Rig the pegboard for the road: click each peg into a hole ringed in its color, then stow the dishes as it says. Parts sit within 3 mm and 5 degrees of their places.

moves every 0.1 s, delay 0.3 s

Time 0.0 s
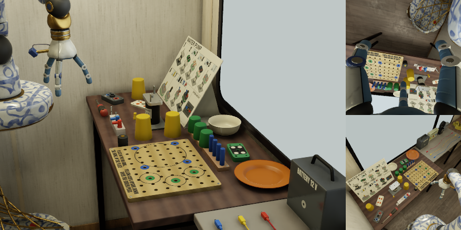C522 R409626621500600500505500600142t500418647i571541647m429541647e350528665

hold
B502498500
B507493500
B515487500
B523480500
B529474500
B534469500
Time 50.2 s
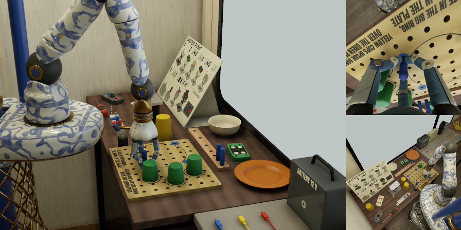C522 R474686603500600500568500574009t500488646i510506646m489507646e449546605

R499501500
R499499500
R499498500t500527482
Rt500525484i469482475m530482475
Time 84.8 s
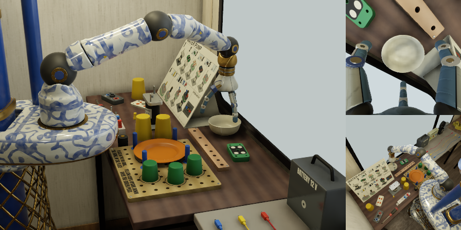C522 R547673678498600499457500590142t500420647i570540647m430540647e484581635

R500503500500500500500
hold
hold
hold
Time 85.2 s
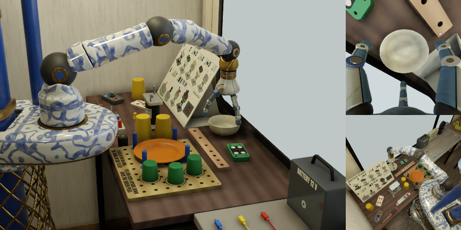C522 R549676679500600500454500589142t500420647i570540647m430540647e485586637

R498503499
R497506499
R498510499
R499514499t500503500i498499500m502499500
R499512499t500505500i496498500m504498500
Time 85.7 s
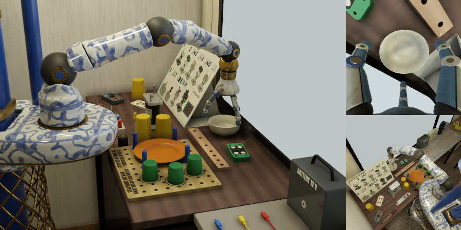C522 R549677679499600500454500589142t500420647i570540647m430540647e485586637

R499507500t500505500
R500503500t500504500i497498500m503498500
R500502500i497498500m503498500
Rt500502500i497498500m503498500
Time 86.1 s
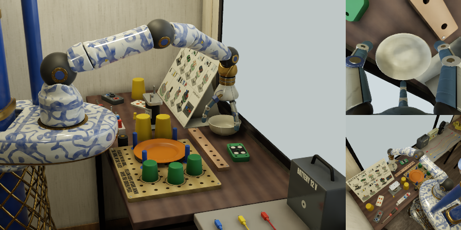C522 R548682679499600500454500589142t500422647i569539647m431539647e486588637

Rt500502500i497498500m503499500
Rt500503500i497499500m503499500
Rt500503500i497499500
Ri497499499m503498499
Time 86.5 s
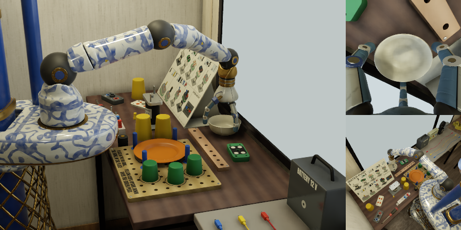C522 R548683679499600500454500589132t500427647i564537647m436537647e486589637

Rt500502499i497498499
Rt500503500i497498500m503498500
Rt500502500i500499500m499500500
Rt500503501i494496501m506496501
Rt500508502i487493502m513493502
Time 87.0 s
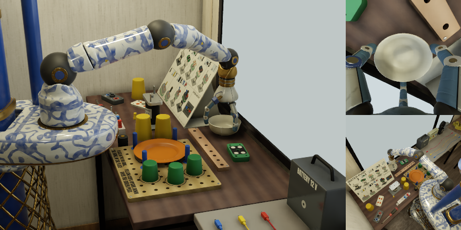C522 R548683679499600500454500589121t500432646i558534646m441534647e486589637

R500499500t500512501i483490501m518490501
R500494500t500512501
R500487499
R499477498500501500500
R496469495500502500500m515492501
R489466485500503500500
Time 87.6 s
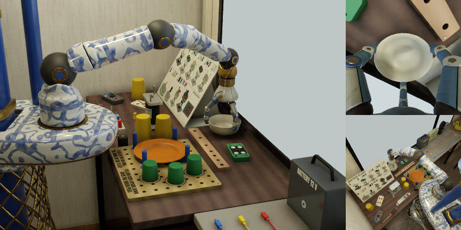C522 R548682679499600500454500589117t500433647i557533647m443533647e486588637

R482469474500504500500
R476476466500504500500
R472484463499504501500
R469490462499503501500
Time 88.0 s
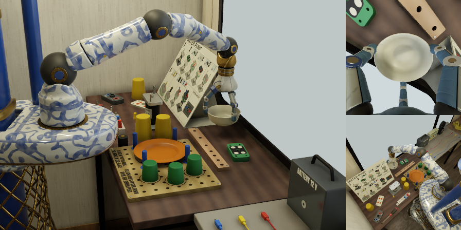C522 R547672677500600500456500590117t500433647i557533647m443533647e483578633

R468493463500503501500
R466495464500504501500
R464498465499504501500
R463499468499504501500
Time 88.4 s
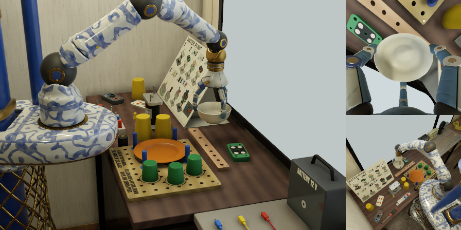C522 R534663660501600500462501592117t500433647i557533647m443533647e475560622

R461500469500504501500
R460501471500503501500
R459503473500503501500
R458505474499504501500
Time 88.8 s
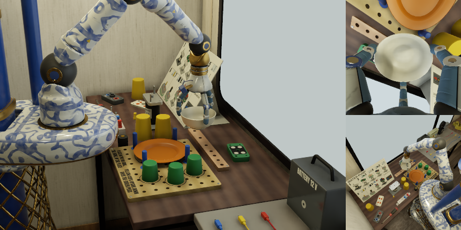C522 R518662645501600500468501595117t500433647i557533647m443533647e464547613

R459507476499504501500
R464510480500503501500
R472513485500503501500
R483515491499503501500
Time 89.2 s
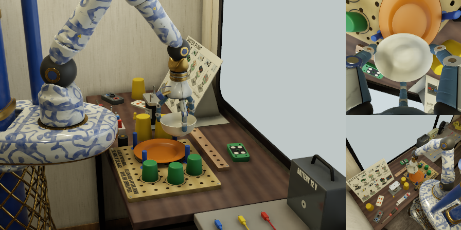C522 R500663633500600500473500596117t500433647i557533647m443533647e452539609

R492514496
R498510499
R500505499
R500502500
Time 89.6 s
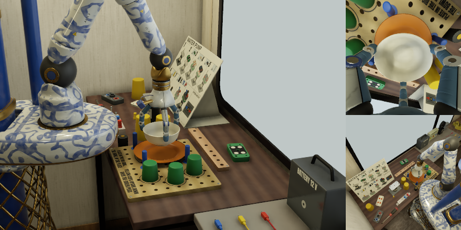C522 R488669626500600500478500597117t500433647i557533647m443533647e449537608

R500501500
hold
Rm515491501
hold
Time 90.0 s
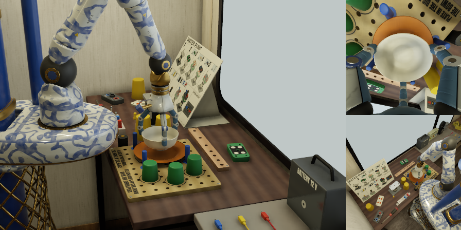C522 R487672626499600499478501598117t500433647i557533647m443533647e451539609

hold
R501504500
R501509500
R501511500
R500509501
R500506500
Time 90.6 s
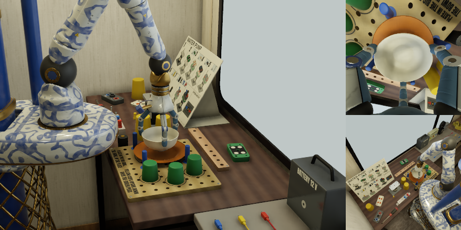C522 R487673626499600499478501597117t500433647i557533647m443533647e452539609

R500503500
R500501500
hold
hold
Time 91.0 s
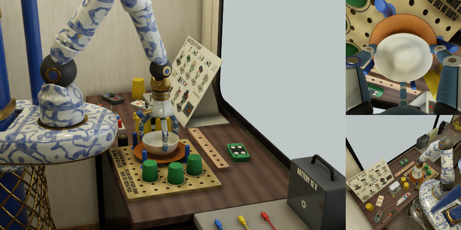C522 R488677626499600499478501597117t500433647i557533647m443533647e456541610

R500501500
R500503500t500508501i488493501m511493501
Rt500503501i496498501m504498501
R500501500t500499500i501500500m500501500
Rt500499500i501501500m499501500
